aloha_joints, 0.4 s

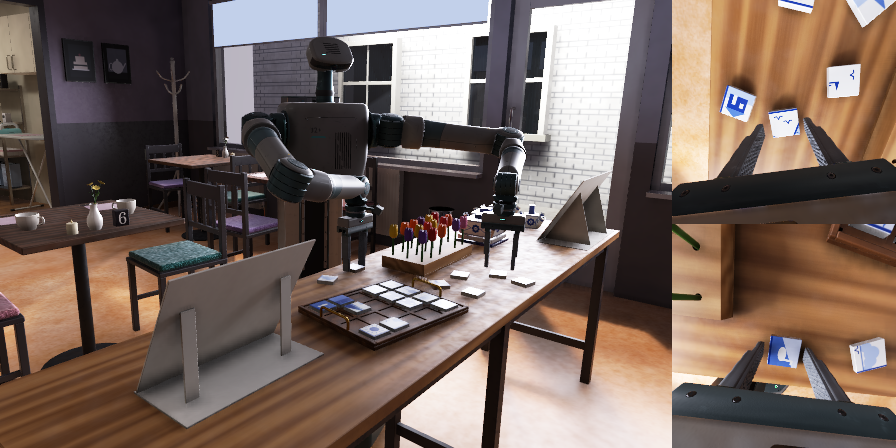R joints 78 4 -112 132 -114 82 102, 295 27 758, 0 0 -100, 48 -88 0, 68. L joints 79 71 -99 112 79 -73 0, 497 445 779, 0 0 -100, -67 -74 0, 68. Torso joints 666. Base. Camera 1804 -591 1276, -91 33 -23, 34 94 1
[1.374, 1.245, -1.726, 1.948, 1.376, -1.273, 0.005, 0.53, 1.355, 0.078, -1.948, 2.297, -1.998, 1.436, 1.785, 0.53, 0.666, 0.000, 0.000, 0.000]

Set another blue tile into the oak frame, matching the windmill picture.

[1.373, 1.245, -1.726, 1.948, 1.376, -1.273, 0.005, 0.53, 1.369, 0.077, -1.930, 2.307, -1.975, 1.442, 1.789, 0.33, 0.666, 0.000, 0.000, 0.000]
